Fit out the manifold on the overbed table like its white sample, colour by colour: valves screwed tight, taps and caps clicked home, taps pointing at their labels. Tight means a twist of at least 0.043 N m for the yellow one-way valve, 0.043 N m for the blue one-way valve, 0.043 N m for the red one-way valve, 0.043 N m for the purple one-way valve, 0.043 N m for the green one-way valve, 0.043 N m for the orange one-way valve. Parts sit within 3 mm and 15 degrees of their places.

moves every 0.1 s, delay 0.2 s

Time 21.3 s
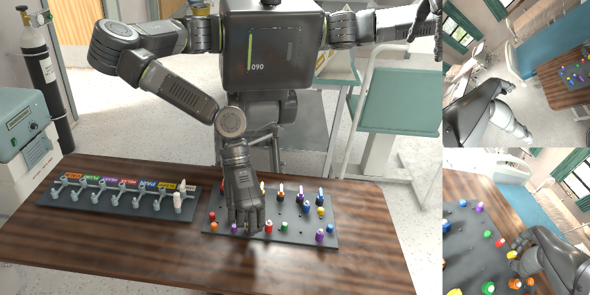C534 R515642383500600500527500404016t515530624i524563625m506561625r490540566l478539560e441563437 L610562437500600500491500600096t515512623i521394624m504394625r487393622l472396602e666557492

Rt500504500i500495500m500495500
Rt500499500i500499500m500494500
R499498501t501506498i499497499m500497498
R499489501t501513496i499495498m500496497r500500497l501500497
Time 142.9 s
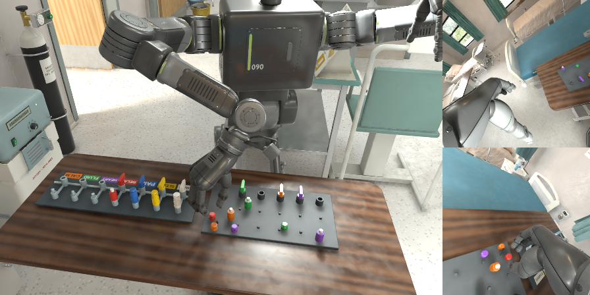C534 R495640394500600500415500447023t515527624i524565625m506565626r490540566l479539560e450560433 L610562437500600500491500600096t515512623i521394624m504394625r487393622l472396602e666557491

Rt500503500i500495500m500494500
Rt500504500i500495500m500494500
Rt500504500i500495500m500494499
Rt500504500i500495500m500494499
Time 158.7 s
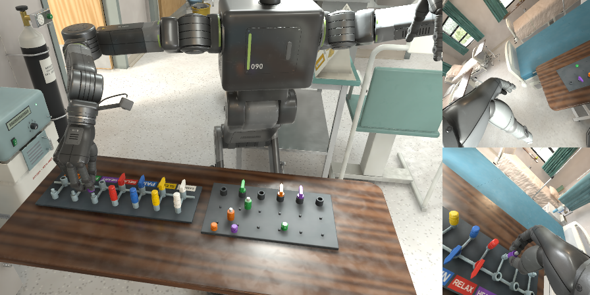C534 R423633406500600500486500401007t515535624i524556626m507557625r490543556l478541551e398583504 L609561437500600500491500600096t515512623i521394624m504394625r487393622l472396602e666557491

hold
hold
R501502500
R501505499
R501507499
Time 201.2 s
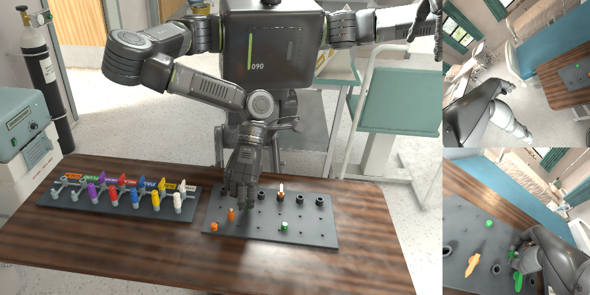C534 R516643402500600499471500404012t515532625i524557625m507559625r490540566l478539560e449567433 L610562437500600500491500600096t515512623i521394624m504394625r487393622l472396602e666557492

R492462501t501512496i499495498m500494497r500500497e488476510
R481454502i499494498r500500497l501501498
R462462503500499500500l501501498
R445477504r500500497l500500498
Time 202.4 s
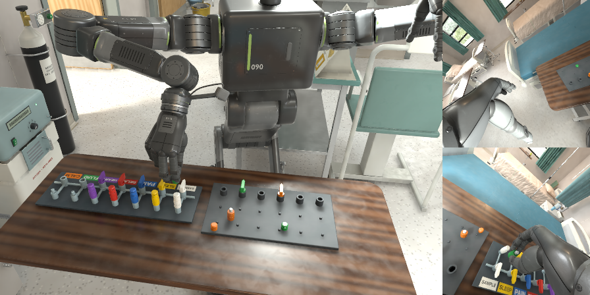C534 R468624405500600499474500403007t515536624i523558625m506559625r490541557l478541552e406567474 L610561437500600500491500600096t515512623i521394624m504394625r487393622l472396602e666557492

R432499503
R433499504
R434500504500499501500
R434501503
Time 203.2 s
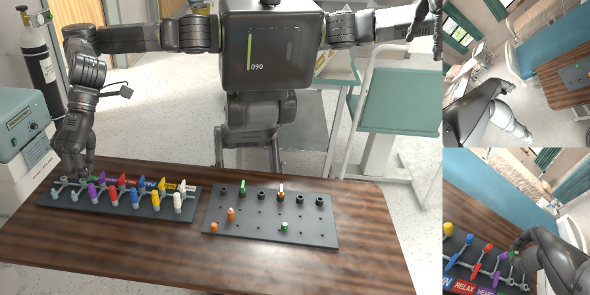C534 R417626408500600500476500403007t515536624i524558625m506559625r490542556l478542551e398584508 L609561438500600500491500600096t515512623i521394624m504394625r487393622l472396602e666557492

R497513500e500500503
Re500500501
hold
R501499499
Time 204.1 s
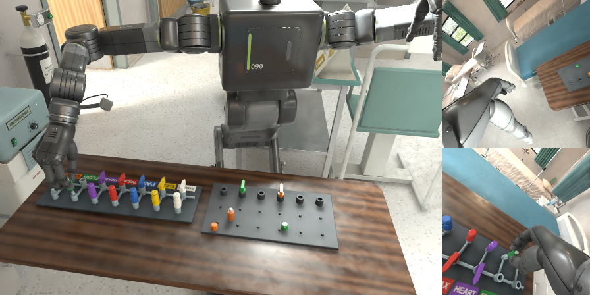C534 R410633408500600500476500403007t515536624i524558625m506559625r490542556l478542551e398585509 L609561438500600500491500600096t515512623i521394624m504394625r487393622l472396602e666557492

R501507500
R501506500
R501504500500510500500
R501502499500527500500
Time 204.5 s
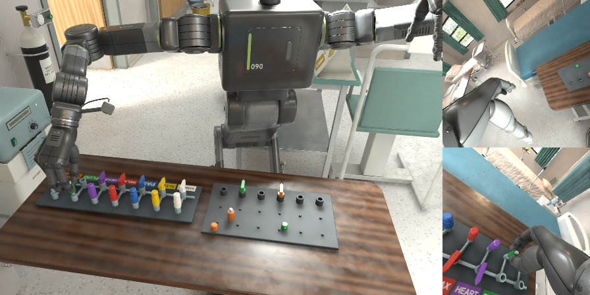C534 R410636409500600500476500403007t515536624i524558625m506559625r490542556l478542551e398584509 L609561438500600500491500600096t515512623i521394624m504394625r487393622l472396602e666557492

R500501499501542500500
R500501499501553500500
R500501499501560500500
R500501499500564501500
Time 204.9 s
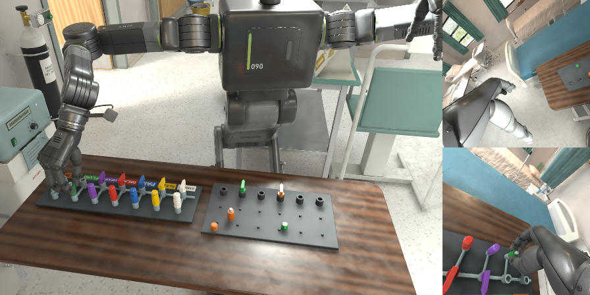C534 R410637408501600500443500418007t515536624i524557625m506558624r490542556l478542551e398580501 L610561438500600500490500600096t515512623i521394624m504394625r487393622l472396602e666557492

R499501499501565501500t500516495i498494498r499501499
R499501499501565501500e520481439
R499501500501565500500
R499501500501565500500e524487450
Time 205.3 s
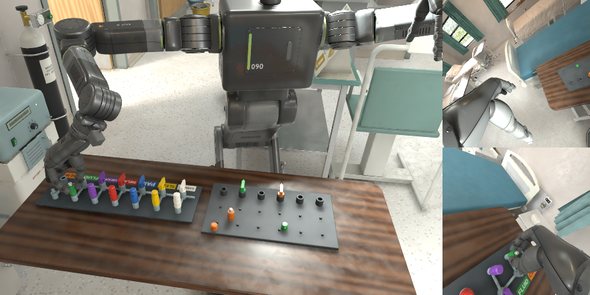C534 R410637408500600499403500476007t515535624i524557625m506558624r490542556l478542551e401575485 L610561438500600500490500600096t515512623i521394624m504394625r487393622l472396602e666557492

R499501501501565500500
R499501501501565500500
R500501501501565500500
R500501502500564500500
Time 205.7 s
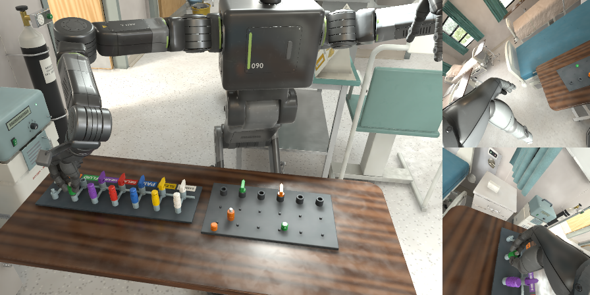C534 R410637408500600499425500566008t514535624i523557625m506558624r489543556l478542551e412570463 L610562437500600500491500600096t515512623i521394624m504394625r487393622l472396602e666557492

R500501502500565500500e511509484
R501501502500565499500
R501501501500564499500
R501501501500564499500
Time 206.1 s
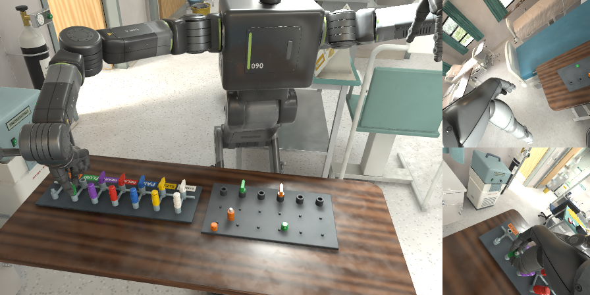C534 R410637408499600500501500600008t514535624i523557625m506558624r489543556l478542551e416574456 L610562437500600500490500600096t515512623i521394624m504394625r487393622l472396602e666557492

R501501501500564500500t502517494m500493498
R501501501499565500500e477503531
R501501501499564500500
R501501500499564499500
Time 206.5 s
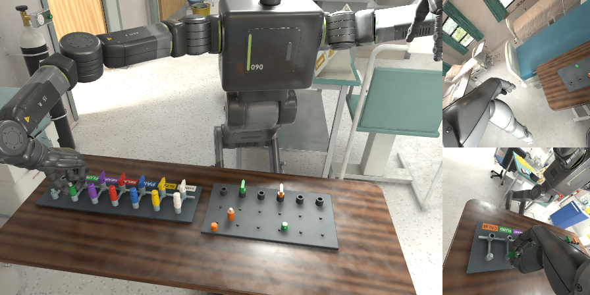C534 R410637408499600501576500565008t514535624i523557625m507559625r489543556l478542551e412576462 L609561437500600500491500600096t515512623i521394624m504394625r487393622l472396602e666557492

R501501500499561499500
R501501500499544499500
R501501500499521499500
R501501499
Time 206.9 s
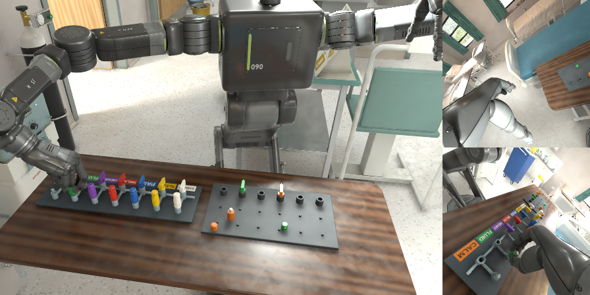C534 R410637408500600501600500498008t514535624i523557625m507559625r489543556l478542551e404577477 L609561438500600500491500600096t515512623i521394624m504394625r487393622l472396602e666557492

hold
hold
Rt501510497i499497499m499496498
R501500499500501500500t500501500i500499500m500499500
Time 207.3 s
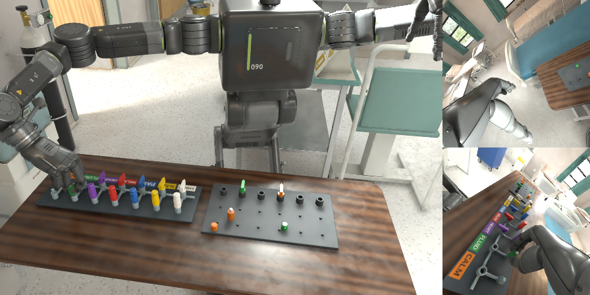C534 R410637408501600500598499480008t514535624i523557625m507559625r489543556l478542551e402577483 L609561438500600500491500600096t515512623i521394624m504394625r487393622l472396602e666557492

Rt500499500i500501500m500501500
R501500499500496500500t500499500i500502500m501502500
R500496499499475501500t500499500i500503500m500503500
R499492499499453500500t500498500i500503500m500503500
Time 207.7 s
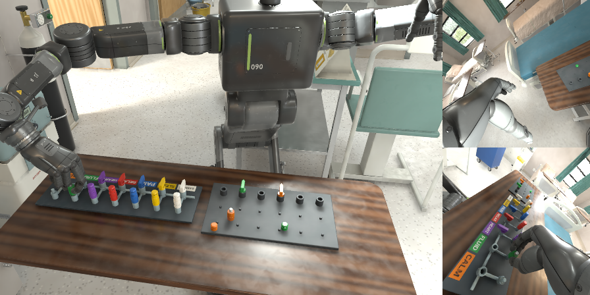C534 R410637408501600501598499479011t514533625i524558625m507560625r489543556l478542551e402577482 L609561438500600500491500600096t515512623i521394624m504394625r487393622l472396602e666557492

R500491498500439500500t501494500i500506500m500506500r500499502l500499501
R501493498501436500500t501495500m500504500r500498506l501498505
R502495499500436500500r500499505l500499503e527495457
R502496500500436500500r500499503l501499505e522491469
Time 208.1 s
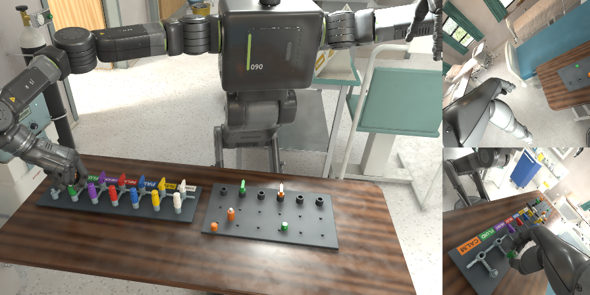C534 R409635408500600500592500538020t514529625i524563625m507565625r490542557l478541552e410577464 L609561437500600500490500600096t515512623i521394624m504394625r487393622l472396602e666557492

R502497501500435500500r500500502l501499504e516484480
R502497501500435501500
R501498501501435501500r500500502
R501498500500436500500r500500502l500500501
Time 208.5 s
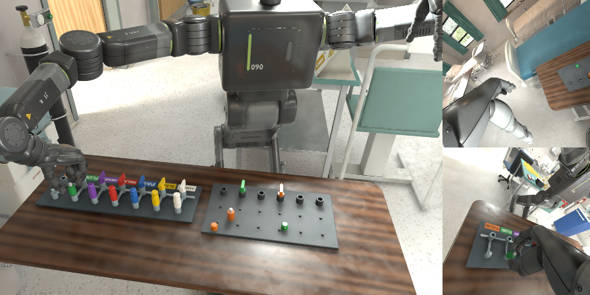C534 R410634408500600500532500595023t514528625i524566625m507566625r490541562l479539558e416572456 L609561437500600500491500600096t515512623i521394624m504394625r487393622l472396602e666557492

R501499501501437500500r500500502l500500501e489490514
R501499501500436500500r500500502
R501499501500437500500
R501498501500437500500
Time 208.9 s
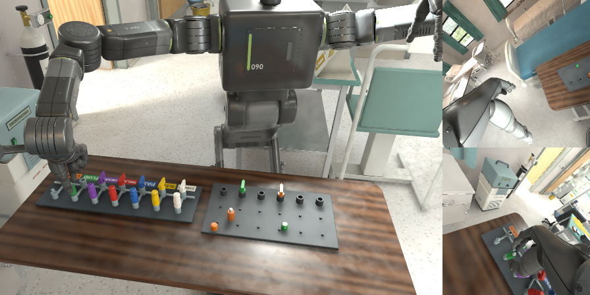C534 R410634408500600500450500586023t514528625i524566625m507566625r490541564l478539559e413568461 L610561437500600500491500600096t515512623i521394624m504394625r487393622l472396602e666557492

R501499502500437500500
R501499502500436500500
R501499502500436500500
R501499501500437500500
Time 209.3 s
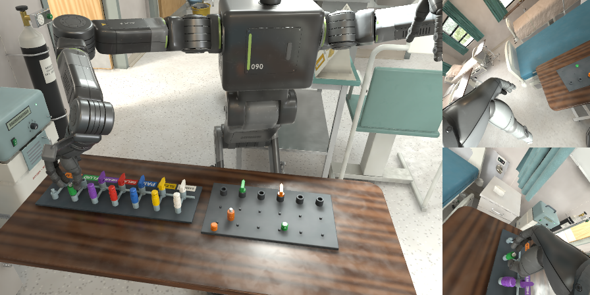C534 R410634408500600500405500530023t514528625i524566625m507566625r490541565l478539559e407569472 L610561437500600500491500600096t515512623i521394624m504394625r487393622l472396602e666557492

R500500501500436500500
R500502501500437500500
R499505501499440500500
R499507499499444500500e498508537 Le500500500
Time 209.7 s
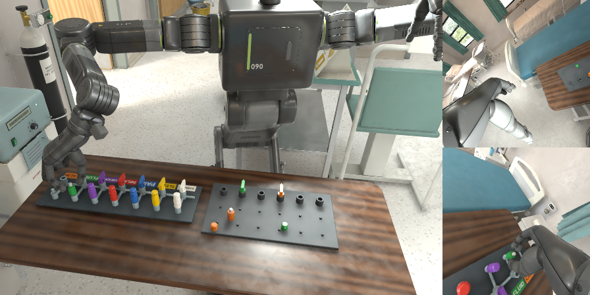C534 R411634408500600501415501448023t514528625i524566625m507566625r490541565l478539559e399577493 L609561437500600500491500600096t515512623i521394624m504394625r487393622l472396602e666557492

R498505498499459500500e498499523
R499502498499478500500
hold
hold
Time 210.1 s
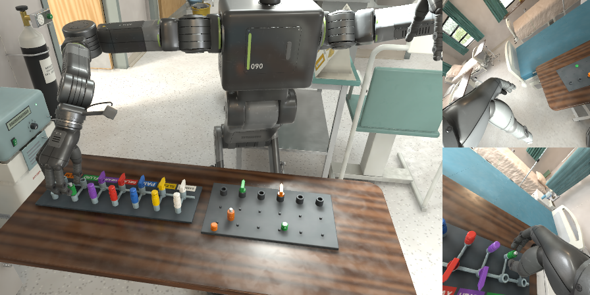C534 R410637408499600500474499403023t514528625i524566625m507566625r490541565l478539559e398581509 L609561438500600500490500600096t515512623i521394624m504394625r487393622l472396602e666557492

hold
R500500500
hold
R501501500
R502501499
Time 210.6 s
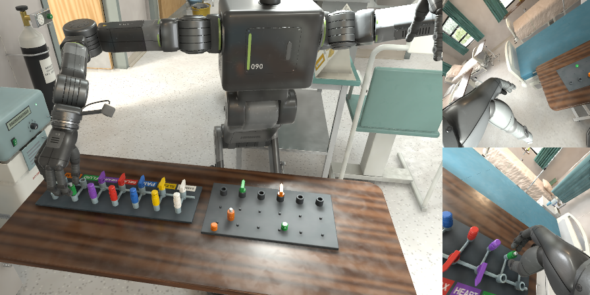C534 R410637408500600499477499403023t514528625i524566625m507566625r490541565l478539559e398581509 L609561438500600500491500600096t515512623i521394624m504394625r487393622l472396602e666557492

hold
hold
R501499500
hold
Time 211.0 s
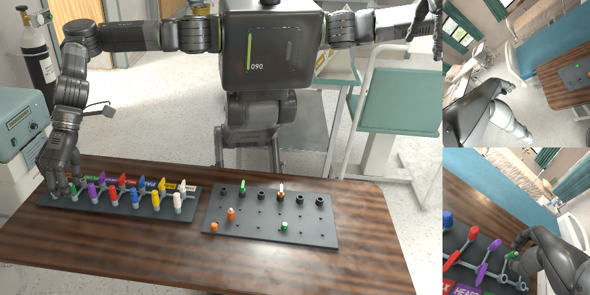C534 R410637408500600499477499403023t514528625i524566625m507566625r490541565l478539559e398581509 L609561438500600500491500600096t515512623i521394624m504394625r487393622l472396602e666557492

Rt501504499i500498500m500497500
R501499500501501500500t501506499i500496500m500495500
Rt500505500
Ri500496500m500495500
R500499499500499500500t500503500i500496500m500495500
R500499499500500500500t500504500i500496500m500495500
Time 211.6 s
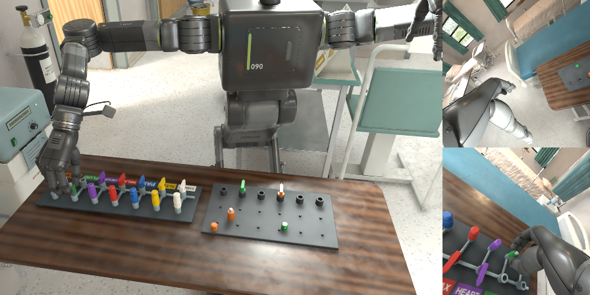C534 R410637408500600500476500403014t515533624i524561625m507561625r490541565l478539559e398581508 L609561438500600500491500600096t515512623i521394624m504394625r487393622l472396602e666557492

R500500500500505500500t500499500i500496500m499500500
R501500500500521500500i500496501
R501500500500537500500t500503499i500501500m500498499
R501500499500549500500t501509498i499497499m500495499l501500499
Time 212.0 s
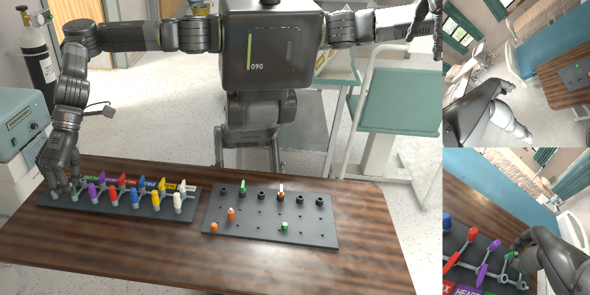C534 R410637408500600500467500406012t515532625i524558626m506559626r490541565l478539559e398580507 L609561438500600500491500600096t515512623i521394624m504394625r487393622l472396602e666557492

R501500499500557500500t501515496i499495497m500492497r500500497l501500497
R501500499500562500500t502518494i498492497m499491496
R501500499500565501500r500500497l501500497
R500500499500565501500t501517494r500500497l501501498e517489440
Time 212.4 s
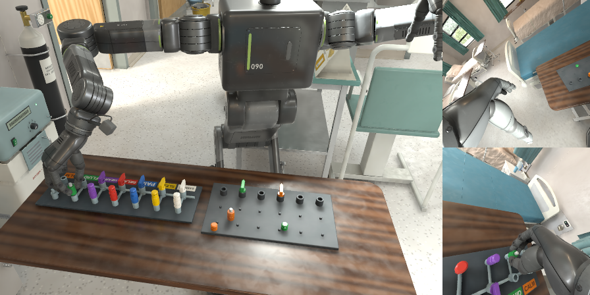C534 R410637408501600500413500450008t515535624i524557625m506558625r490541563l479539557e399578493 L609561438500600500490500600096t515512623i521394624m504394625r487393622l472396602e666557492

R500500500501564500500l501501498
R500499500501564500500i499492497r500500497l500500498
R500500500501564500500
R501500501501564500500r500501497l500500498e522495463
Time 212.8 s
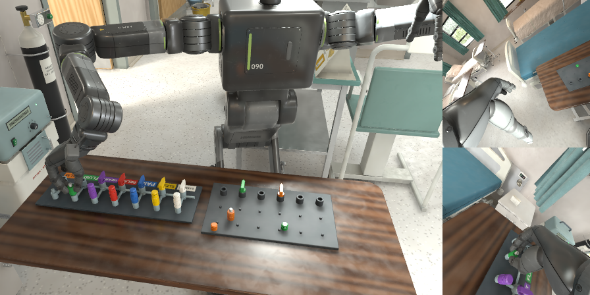C534 R410637408500600499405500533007t515535624i523557625m506558625r490541560l479540554e406575471 L610561437500600500491500600096t515512623i521394624m504394625r487393622l472396602e666557492

R501500501500564500500e521492468
R501499501500564500500e519491474
R501499501500563500500m500492496r500501498l500501499e515497481
R501499501500563500500
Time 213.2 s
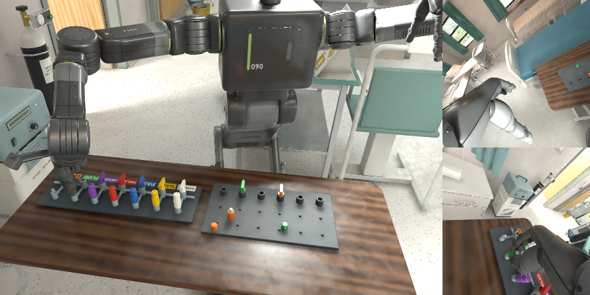C534 R410638408499600500463499593007t515535624i524557625m506557625r490541557l479540552e414573459 L609562437500600500490500600096t515512623i521394624m504394625r487393622l472396602e666557492

R501500501499563500500
R501500501499564500500
R501499501499564500500
R501499501499563500500
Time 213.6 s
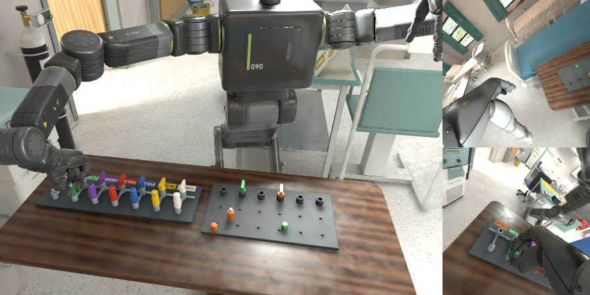C534 R410638408499600501535500594007t516535624i524557625m506557625r490542556l478541551e417574455 L609561437500600500491500600096t515512623i521394624m504394625r487393622l472396602e666557492

R501499501499564500500
R502500501499564500500
R502499501500564500500
R502499500500551499500t500515495i498494498m500493497r500501500l500501499
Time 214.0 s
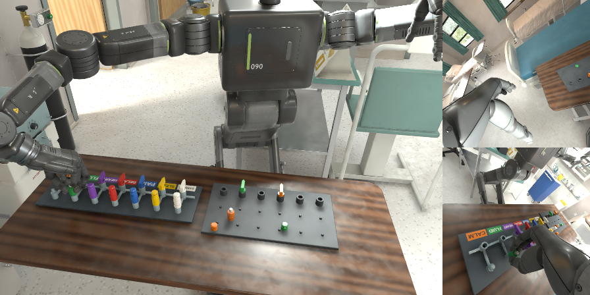C534 R410638408500600500597500526007t516535624i524557625m506557625r490542556l478541551e407577469 L609561437500600500491500600096t515512623i521394624m504394625r487393622l472396602e666557492

R502499500499529499500t500517494
Rm500492497
Ri499493497
hold
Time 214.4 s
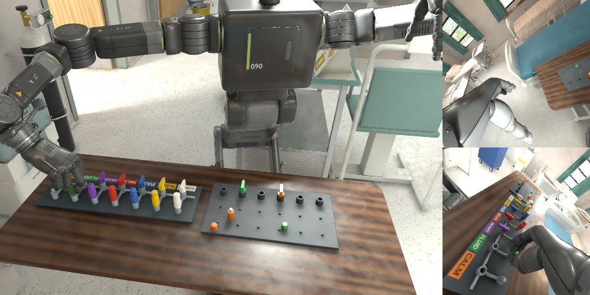C534 R410638408501600500598499479007t515535624i523557625m506557625r490543556l478542551e402577483 L609561438500600500491500600096t515512623i521394624m504394625r487393622l472396602e666557492

Rt500513496i499495498m500494497
Rt500505499i499499500m500498499
R502499500500500501500t500499500i499501500m500501500
Ri500502500m500502500
R501498500500495501500t500499500i500502500m500502500
R500495500500475500500t500499499i500503500m500503500
